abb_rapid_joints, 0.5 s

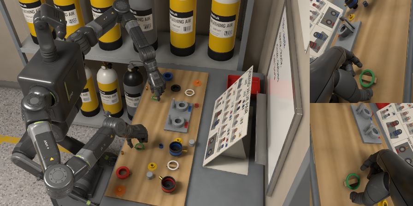R joints 76 53 -85 127 58 -56 31, 393 -102 878, 0 0 -100, 67 74 -1, 36, tips 15 12 124, 15 82 126, 6 44 74, -10 40 66, -21 39 60. L joints 106 71 -123 122 82 -33 0, 396 230 861, 0 0 -100, -63 78 0, 36, tips 15 -12 124, 15 -82 125, 6 -44 74, -10 -41 66, -21 -39 60. Torso joints 269. Base. Camera 735 -979 2049, -19 68 -70, 97 23 -5
T_ROB_R: MoveAbsJ [76.0,53.3,-85.3,127.2,58.0,-56.2,31.3], vmax, fine, tool0;
T_ROB_R: g_MoveTo 35.7;
T_ROB_R: Set_thumb [14.7,12.0,124.5];
T_ROB_R: Set_index [14.9,81.6,125.5];
T_ROB_R: Set_middle [6.1,43.7,74.4];
T_ROB_R: Set_ring [-9.7,40.4,66.0];
T_ROB_R: Set_little [-21.5,39.2,59.9];
T_ROB_L: MoveAbsJ [106.1,71.3,-123.2,122.1,81.7,-32.8,0.3], vmax, fine, tool0;
T_ROB_L: g_MoveTo 35.6;
T_ROB_L: Set_thumb [14.8,-12.0,124.5];
T_ROB_L: Set_index [14.9,-81.6,125.5];
T_ROB_L: Set_middle [6.1,-43.7,74.2];
T_ROB_L: Set_ring [-9.7,-40.6,65.9];
T_ROB_L: Set_little [-21.5,-38.9,59.8];
Set_torso [268.6];
Set_base [0.0,0.0,0.0];

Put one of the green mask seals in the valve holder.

T_ROB_R: g_MoveTo 35.9;
T_ROB_R: Set_thumb [14.8,11.7,124.5];
T_ROB_R: Set_index [14.8,81.7,125.5];
T_ROB_R: Set_middle [6.1,43.8,74.4];
T_ROB_R: Set_ring [-9.7,40.7,66.0];
T_ROB_R: Set_little [-21.2,39.8,59.6];
T_ROB_L: MoveAbsJ [104.1,70.7,-123.6,121.3,79.6,-30.9,1.1], vmax, fine, tool0;
T_ROB_L: g_MoveTo 35.9;
T_ROB_L: Set_thumb [14.8,-11.7,124.5];
T_ROB_L: Set_index [14.8,-81.7,125.5];
T_ROB_L: Set_middle [6.1,-43.7,74.7];
T_ROB_L: Set_ring [-9.7,-40.8,65.9];
T_ROB_L: Set_little [-21.2,-38.9,60.5];
Set_base [-0.1,0.0,0.0];
